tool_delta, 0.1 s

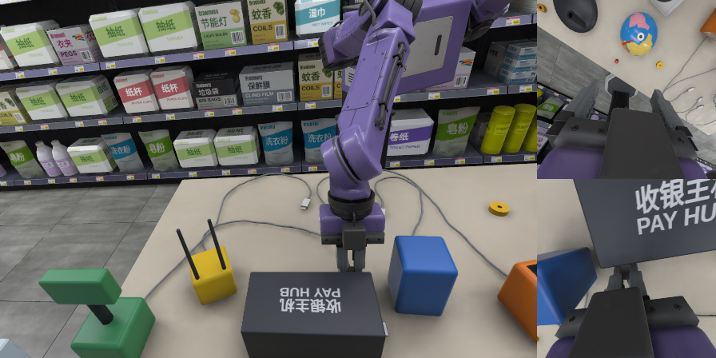R 91 433 324, -2 98 -20, -100 0 9, 15. L 614 153 528, 0 100 0, -94 0 -34, 94. Base. Camera 478, -7 57 82, 99 12 0

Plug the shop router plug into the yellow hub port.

R513500503500502500485 L502501501500500500500 B500500500
